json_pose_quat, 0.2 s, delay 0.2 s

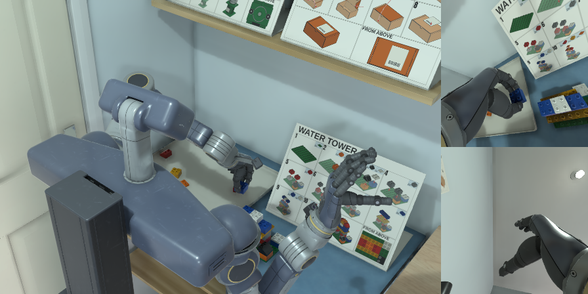R 294 -415 530, 53 -74 42, -13 41 90, 96, tips 15 -12 123, 21 106 124, 4 106 125, -13 107 122, -28 104 102. L 461 53 161, 0 0 -100, -98 -20 -1, 25, tips 15 -26 124, 24 -66 125, 6 -67 125, -10 -43 56, -22 -41 51. Base. Camera -584 -744 1229, 62 53 -58, 65 -76 1
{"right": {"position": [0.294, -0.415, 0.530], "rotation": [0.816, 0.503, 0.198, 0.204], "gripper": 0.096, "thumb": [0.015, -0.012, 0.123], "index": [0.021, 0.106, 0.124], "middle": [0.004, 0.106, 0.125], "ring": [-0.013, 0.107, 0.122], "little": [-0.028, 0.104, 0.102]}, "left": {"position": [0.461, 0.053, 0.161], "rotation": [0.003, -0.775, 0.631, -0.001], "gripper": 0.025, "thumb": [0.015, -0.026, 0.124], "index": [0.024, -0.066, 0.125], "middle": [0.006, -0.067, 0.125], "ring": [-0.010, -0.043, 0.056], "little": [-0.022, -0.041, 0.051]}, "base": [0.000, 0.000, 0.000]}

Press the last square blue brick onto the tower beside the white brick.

{"left": {"position": [0.433, -0.035, 0.158], "rotation": [0.000, -0.731, 0.683, 0.000], "gripper": 0.010, "thumb": [0.019, -0.062, 0.109], "index": [0.021, -0.047, 0.118], "middle": [0.005, -0.050, 0.118], "ring": [-0.010, -0.042, 0.056]}}
